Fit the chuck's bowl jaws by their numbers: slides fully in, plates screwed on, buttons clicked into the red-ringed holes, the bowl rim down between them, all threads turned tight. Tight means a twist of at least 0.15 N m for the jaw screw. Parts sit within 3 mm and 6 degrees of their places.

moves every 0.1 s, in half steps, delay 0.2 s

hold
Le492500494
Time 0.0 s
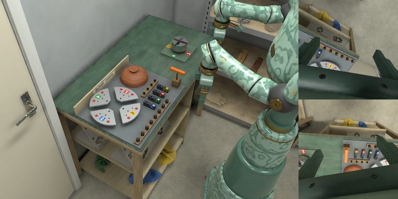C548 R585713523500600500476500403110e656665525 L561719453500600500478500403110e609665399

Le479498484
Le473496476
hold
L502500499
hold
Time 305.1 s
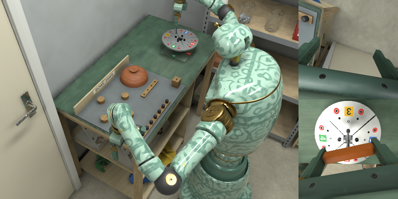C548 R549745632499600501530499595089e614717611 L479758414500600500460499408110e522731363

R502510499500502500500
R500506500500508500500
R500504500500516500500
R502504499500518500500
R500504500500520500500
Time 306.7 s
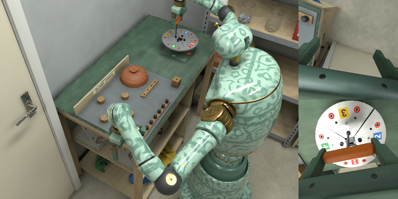C548 R549749632499600500551500586089e615717611 L479759414500600500460499408110e522731363

hold
hold
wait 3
R502498499500494500500
R502500499500486500500
R500500500499474498500
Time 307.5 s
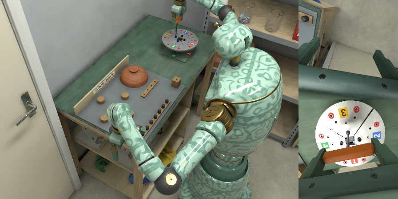C548 R550748632499600500551500586089e615717611 L479758414500600500460499408110e522731363

R500500500499466498500
R499500498499470498500
R500502497500480500500
R502502499500490500500
R502502499500498500500
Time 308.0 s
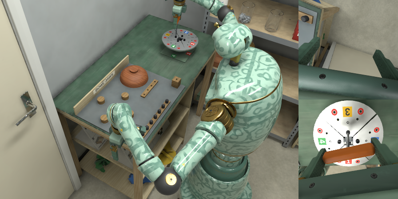C548 R549748632500600500531500595089e614718611 L479758414500600500460499408110e522731363

R500504500500512500500
R500506500500522500500
R503504500500528500500
R502502499500530500500
R500502500500530500500
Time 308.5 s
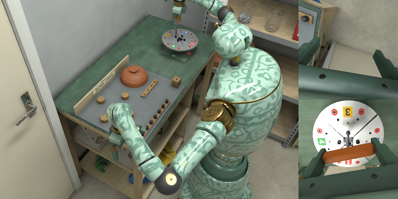C548 R549749632500600500534500594089e614718611 L479758414500600500460499408110e522731363

R502500499500528500500
hold
R502498499498506501500
hold
hold
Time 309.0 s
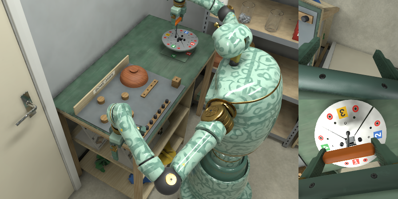C548 R549750632500600500555500584089e615717611 L479758414500600500460499408110e522731363

R502498499500522500500
R502498499500548500500
R502498499500574500500
R502498499498592501500
R502498499498604501500
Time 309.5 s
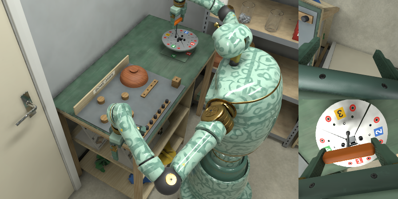C548 R550750632500600500568500573089e615717611 L479758414500600500460499408110e522731363

R502498499498606501500
R502498499500606500500
R502496499500606500500
R502496499498606501500
R502498499498604501500e507480499
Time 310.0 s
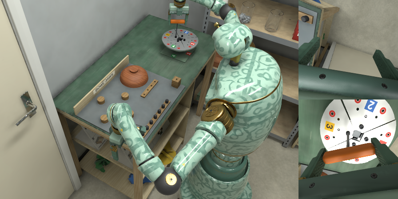C548 R550750632499600499600500493089e616714611 L479758414500600500460499408110e522731363

R500498497500604500500
R499498498500606500500
R499498498500606500500
R500498500498602501500
R502498499501586502500
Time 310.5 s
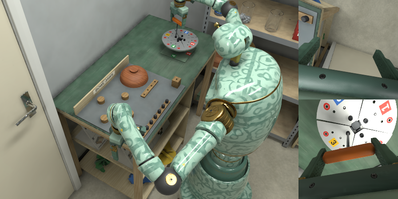C548 R550750632499600499552500415089e617710610 L479758414500600500460499408110e522731363

R500498500501566502500
R500496500501550502500
R500496500500542500500
R500496500501540502500
R500496500501538502500
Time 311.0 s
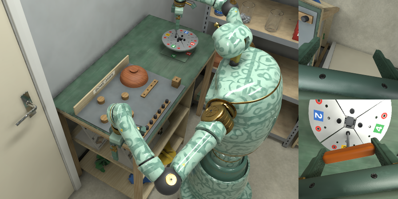C548 R550750632499600499481499402089e618708610 L479758414500600500460499408110e522731363

R500496500501538502500
R500498500501538502500
R500498500501538502500
R500498500501538502500
R500498500500540500500
